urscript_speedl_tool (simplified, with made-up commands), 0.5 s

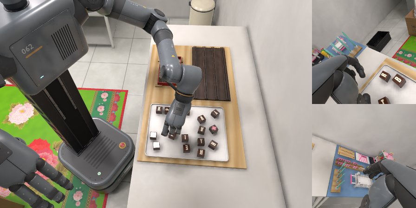R -239 434 130, 0 100 -1, 82 -1 -57, 96, tips 17 -13 122, 29 106 123, 6 107 125, -18 107 121. L 36 762 400, -2 100 0, 37 1 93, 22, tips 18 -20 108, 26 -72 109, 6 -44 75, -13 -40 66. Camera 890, -3 83 56, 100 3 0

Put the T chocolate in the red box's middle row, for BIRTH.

right: speedl(in_tool([0.000, 0.000, 0.000, 0.00, 0.00, 0.00]), a=5)
right: rq_move(0)
right: set_thumb([0.000, 0.000, 0.000])
right: set_index([0.000, 0.000, 0.000])
right: set_middle([0.000, 0.000, 0.000])
right: set_ring([0.000, 0.000, 0.000])
left: speedl(in_tool([-0.010, 0.028, -0.008, -0.02, -0.05, -0.12]), a=5)
left: rq_move(197)
left: set_thumb([0.000, 0.000, 0.000])
left: set_index([0.000, 0.000, 0.000])
left: set_middle([0.000, 0.000, 0.000])
left: set_ring([0.000, 0.000, 0.000])
